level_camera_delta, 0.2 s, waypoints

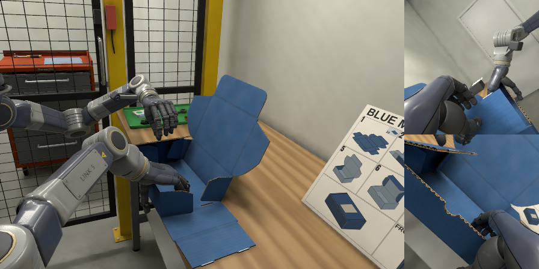R -73 460 613, 10 99 6, 80 -12 58, 76, tips 15 1 124, 21 93 125, 4 92 125, -12 92 122, -27 93 108. L -102 347 777, 31 74 -59, -34 67 66, 22, tips 15 -28 124, 21 -65 126, 4 -65 126, -13 -65 122, -27 -68 109. Base. Camera 1321, 2 40 91, 100 -6 0

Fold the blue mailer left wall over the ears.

R498514499497500506499t500500500i500500500m500498502r500500500l500502500 L503505498511500506492t500497500i500506500m500506500r500506500l500504500 B500500500
